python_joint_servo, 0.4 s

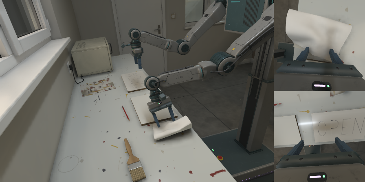R joints 48 0 68 0 -116 0, 724 -241 184, 0 0 -100, 0 -100 0, 110. L joints 48 -6 38 -23 -98 94, 712 236 23, -17 35 -92, 98 3 -17, 71. Torso joints 915. Camera 949 892 565, -15 -88 -45, -97 22 -11
right.servo_j([0.838, 0.000, 1.185, -0.002, -2.019, 0.000])
right.gripper.move(0.110)
left.servo_j([0.845, -0.106, 0.660, -0.410, -1.713, 1.638])
left.gripper.move(0.071)
torso.move(0.915)

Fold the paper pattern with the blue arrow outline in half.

right.servo_j([0.842, -0.001, 1.176, -0.002, -2.016, 0.000])
left.servo_j([0.912, -0.129, 0.486, -0.545, -1.618, 1.438])
left.gripper.move(0.050)
